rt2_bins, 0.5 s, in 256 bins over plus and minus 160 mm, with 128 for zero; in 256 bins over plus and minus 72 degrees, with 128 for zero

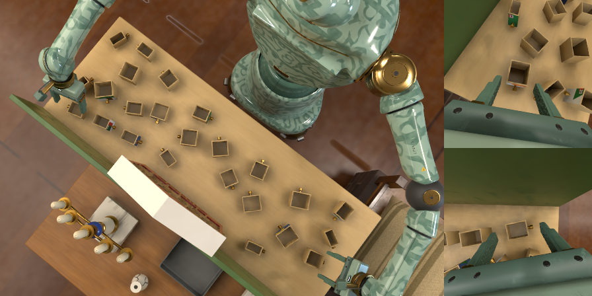R 663 -469 80, 40 11 -91, 26 -97 0, 83. L 562 481 81, 14 -54 -83, -97 -25 0, 64. Base. Camera 569 84 1335, -8 -6 -100, -62 79 0

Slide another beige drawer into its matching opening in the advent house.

0 130 126 105 128 128 128 63 129 126 114 128 128 127 108 128 128 128
